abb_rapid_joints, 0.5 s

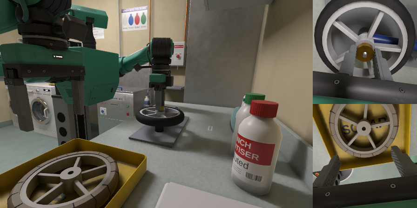R joints 106 88 -88 107 96 -107 24, 446 -551 158, 1 0 -100, -7 -100 0, 89. L joints 110 -13 -104 66 -65 81 72, 552 -216 113, 1 0 -100, 6 100 0, 29. Torso joints 585. Base. Camera 710 -753 248, -30 93 -22, 95 31 2
T_ROB_R: MoveAbsJ [106.2,88.0,-87.5,106.9,96.0,-107.2,24.1], vmax, fine, tool0;
T_ROB_R: g_MoveTo 89.5;
T_ROB_L: MoveAbsJ [109.5,-13.5,-104.1,65.7,-65.2,81.2,71.8], vmax, fine, tool0;
T_ROB_L: g_MoveTo 28.8;
Set_torso [585.1];
Set_base [0.0,0.0,0.0];

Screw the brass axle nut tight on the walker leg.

T_ROB_R: MoveAbsJ [106.2,88.0,-87.5,107.0,96.0,-107.2,24.1], vmax, fine, tool0;
T_ROB_L: MoveAbsJ [106.3,-12.8,-99.6,65.9,-70.7,84.4,13.4], vmax, fine, tool0;
T_ROB_L: g_MoveTo 0.8;
